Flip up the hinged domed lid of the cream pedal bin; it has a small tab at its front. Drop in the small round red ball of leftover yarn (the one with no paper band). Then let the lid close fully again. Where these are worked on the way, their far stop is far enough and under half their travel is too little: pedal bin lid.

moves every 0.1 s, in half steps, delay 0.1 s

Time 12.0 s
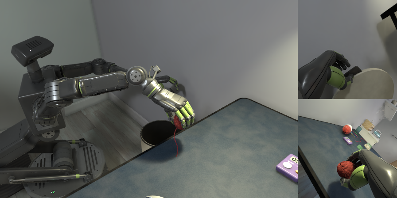C533 R518635421522597489587476457041t515522624i521579625m504577625r488573622l472575610e411608437 L524690567561579489421560493024t517469622i521429625m504429625r488429621l473427609e408660605

R502494514t500507499i500499500 L538530518t494532502e515520443
Rt500504500i500501500m500494499e503506503 L523536512502498504500t494533502e508524457
Rt500503500 L513536510t494535502
Rt500502500i500501500m500495499 Lt494535501
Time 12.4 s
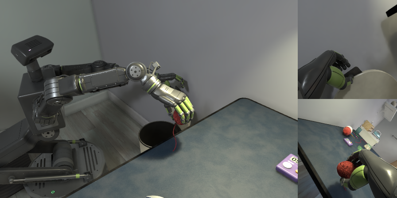C533 R518634422522597490587476457043t515520624i521580626m504577626r488572622l472575610e411608438 L529690569560579489420560492024t517469623i521429625m504429625r488429621l473427609e410661598

Ri500501500 Lt493537501
Rt499502499i500502500m501496499 Lt493538500
L500538504t493539500
Rt499502500 Lt492540499
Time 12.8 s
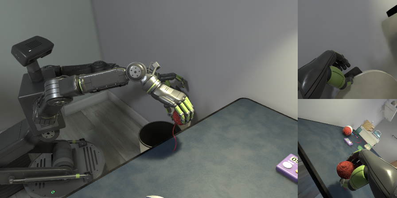C533 R518634422522597490587476457046t515518624i521581626m504576626r488572622l472575610e411608438 L530689569560579489420560492026t517470623i521429625m504429625r488429621l473427609e410661598

R505502502t500506499i500499500m500496499 Lt492540499
R508504503t501511499i500496500m500495499
Rt501515498i500495500m500494499 Lt493536499
R506502504t500512498 Lt493535499
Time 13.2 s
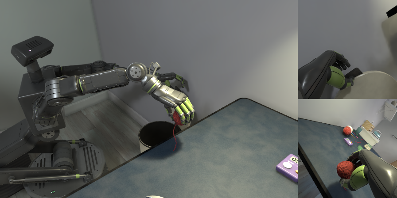C533 R518635422522597490587476457044t515520624i521580626m504577626r488572622l472575610e412609438 L530689569560579489420560492028t516473623i521429625m504429625r488429621l473427609e410661598

Rt499509499i500498500 Lt493534500
Rt499506499i500499500 Lt492532500
Rt499504499i500500499m500494498 Lt492531500
Rt499503500 Lt493531500
Ri500501500m500495499 Lt493530501
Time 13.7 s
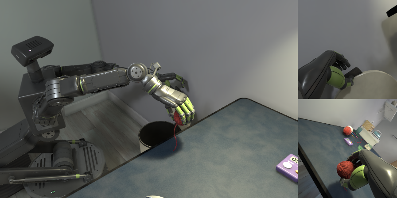C533 R519635422522597490587476457044t515519624i521580625m504577626r488572622l472575610e412609439 L530689569560579489420560492027t516471622i521429625m504429625r488429621l473427609e410661598

Rt500505499 Lt493529501
Lt493529501
Rt500505499 Lt493529501
Rt500506499i500499500m500494499 Lt493529502
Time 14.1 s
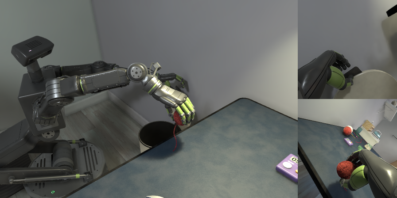C533 R519635423522597490587476457045t515519624i521581625m504577626r488572622l472575610e412609439 L530690569560579489420560492025t516470621i521429625m504429625r488429621l473427609e410661597

Rt500510499i500497500m500493499
Lt493528502
hold
Rt499507499i500499500m501494498
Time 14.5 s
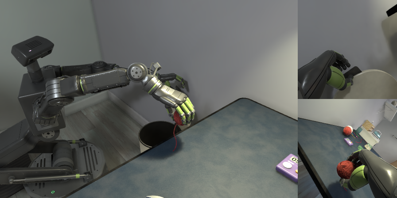C533 R519635423522597490587476457044t515520625i521580625m503577626r488572622l472575610e412609439 L530690569560579489420560492025t516469621i521429625m504429625r488429621l473427609e410661597

Rt499506499
Rt499504500i499500500 Lt493528503
Rt499503500m500495499
Ri500501500
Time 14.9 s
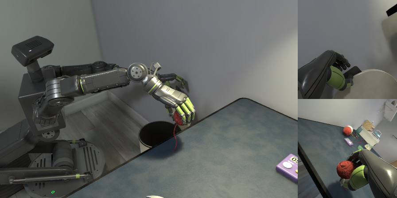C533 R519635423522597490587476457045t515518625i521580625m504577626r488572622l472575610e412609439 L530690569560579489420560492025t516469620i521429625m504429625r488429621l473427609e410661597

hold
hold
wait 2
Rt499505499
hold
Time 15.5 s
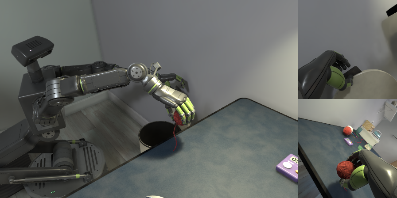C533 R519635423522597490587476457046t515518625i521581625m504577626r488572622l472575610e412609439 L530690569560579489420560492025t516469620i521429625m504429625r488429621l473427609e410661597

Rt500506499i500499500
Rt500509499i500498500m501494499
Rt500512498i500496500m501493499
hold
